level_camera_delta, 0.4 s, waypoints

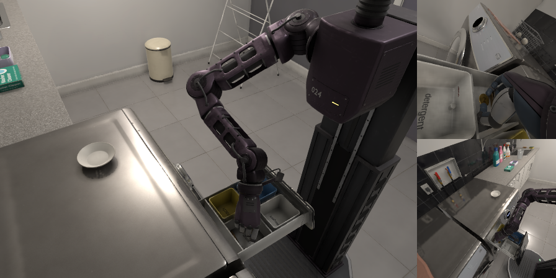R 112 734 457, 0 100 -4, -11 -4 -99, 11, tips 15 23 90, 15 55 92, 6 38 54, -8 35 49, -18 34 44. Camera 758, 0 66 75, 100 0 0

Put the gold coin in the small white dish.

R492420502500499500489t500503499i500497498m500500500r500500500l500500501
